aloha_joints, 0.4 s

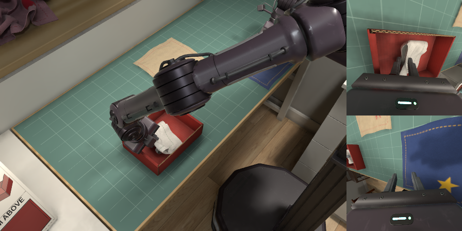R joints 14 56 -48 88 -51 0 -86, 379 -223 92, 6 53 -85, 4 -85 -53, 40. L joints 55 51 -111 57 -30 32 -75, 421 351 36, 0 -47 -88, 0 -88 47, 20. Torso joints 922. Base. Camera -25 783 979, 39 -47 -79, -74 -67 3
[0.955, 0.893, -1.931, 0.998, -0.531, 0.561, -1.310, 0.18, 0.251, 0.979, -0.835, 1.538, -0.890, -0.007, -1.496, 0.37, 0.922, 0.000, 0.000, 0.000]

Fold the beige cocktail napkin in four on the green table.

[1.007, 0.934, -1.948, 1.091, -0.576, 0.420, -1.299, 0.18, 0.251, 0.979, -0.835, 1.538, -0.890, -0.007, -1.496, 0.37, 0.922, 0.000, 0.000, 0.000]
